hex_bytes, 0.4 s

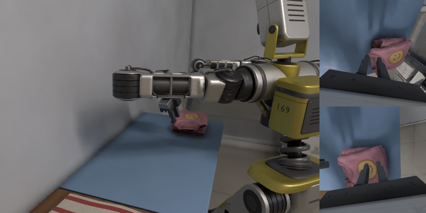R 152 392 1155, -18 98 -8, 23 12 96, 22. L 78 394 1011, 30 91 29, 47 -41 79, 23. Base. Camera 492, 1 32 95, 100 -2 0

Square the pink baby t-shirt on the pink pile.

800800800800800800CCF80E7FF81A7E980F829CAF800800800
